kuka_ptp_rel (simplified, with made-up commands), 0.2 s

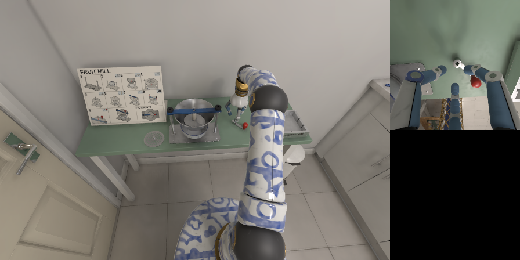R joints 17 57 9 58 -7 66 117, 655 -131 887, 0 1 -100, -59 -81 -1, 40, tips 0 -28 147, 24 14 147, -24 14 147. Torso joints 528. Base. Head -5 50. Camera 17 144 1549, 64 -6 -77, -9 -100 0

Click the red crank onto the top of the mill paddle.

PTP_REL {A1 -0.07, A2 1.42, A3 -0.24, A4 -1.49, A5 0.11, A6 0.08, A7 0.28}
GRIP(40.0)
